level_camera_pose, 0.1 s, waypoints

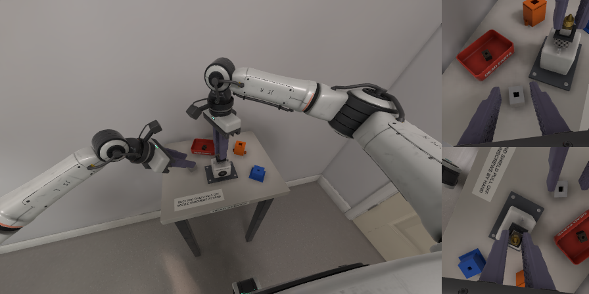R -1 375 357, 0 100 -1, -54 1 84, 21. L -127 426 367, 49 74 46, 69 0 -73, 46. Base. Camera 1270, 0 70 72, 100 0 0
R500594339500600499446501584021 L468606342549574546569500427046 B500500500

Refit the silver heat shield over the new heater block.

R500594339500600499413500549021 L468606342550574546568500427046
